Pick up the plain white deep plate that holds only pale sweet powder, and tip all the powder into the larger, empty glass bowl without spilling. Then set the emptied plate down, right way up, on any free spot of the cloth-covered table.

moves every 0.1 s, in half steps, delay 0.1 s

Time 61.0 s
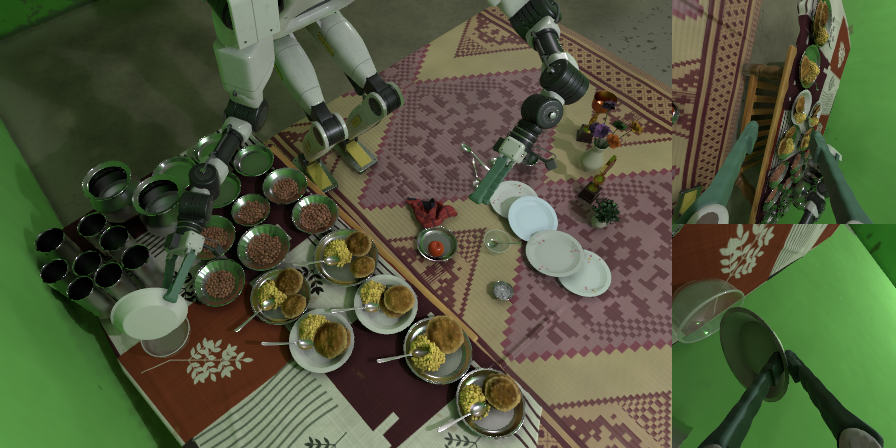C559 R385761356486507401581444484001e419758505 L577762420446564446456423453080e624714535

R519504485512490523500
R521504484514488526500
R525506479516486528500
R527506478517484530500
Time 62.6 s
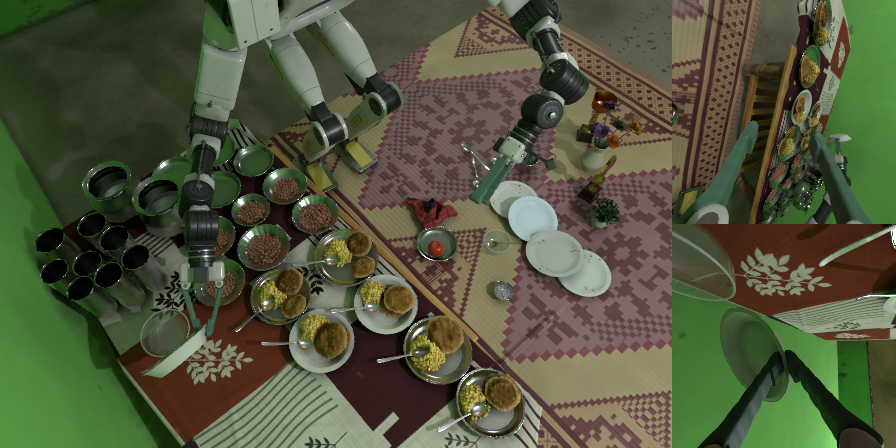C559 R408770336502548412596524515001e396750481 L577762420446564446456423453080e624714535

R542522466516486528500
R541522464516486528500
R541522464517486530500
R541522467517486530500
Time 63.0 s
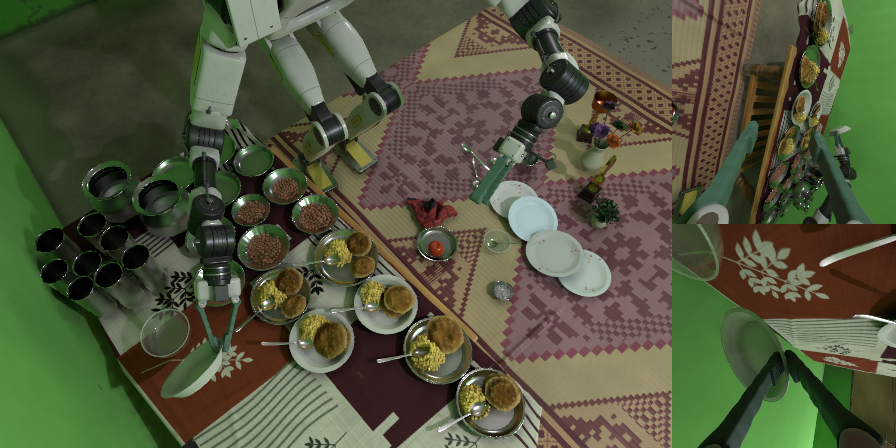C559 R417775329499558418587541528001e395746467 L577762420446564446456423453080e624714535

R539522468517486530500
R539524468517486530500
R539524468517484530500
R537526469517484530500
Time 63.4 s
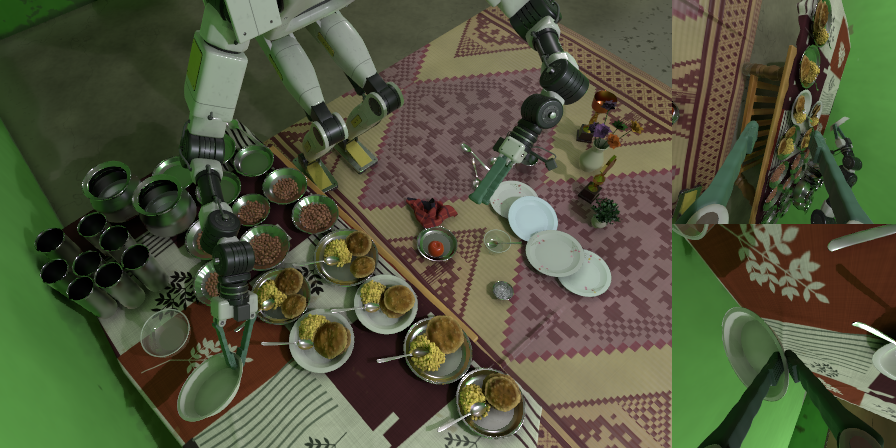C559 R426780321493567426572555543001e398740452 L577762420446564446456423453080e624714535

R536526470516486528500
R536528470516486528500
R536530470517486530500
R534530471517486530500
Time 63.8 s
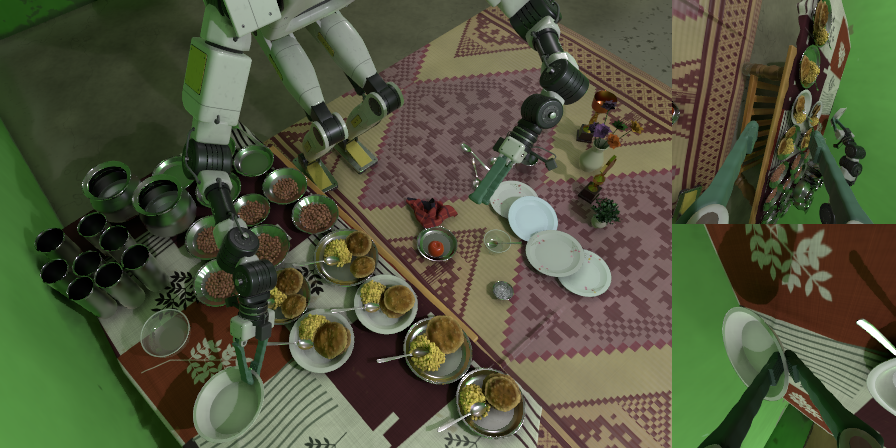C559 R435787314484573434550564558001e409731435 L577762420446564446456423453080e624714535

R532536475514488526500
R528542477511490521500
R520546483508492516500
R512546490505494508500
